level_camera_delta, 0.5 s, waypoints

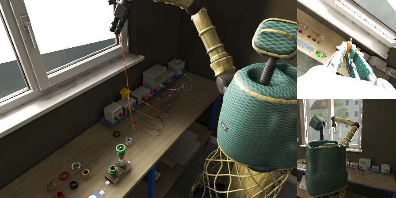R -171 385 1142, -43 89 17, 36 0 93, 11. Camera 1162, 0 59 81, 100 -1 0

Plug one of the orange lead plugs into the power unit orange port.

R563496512501489501490
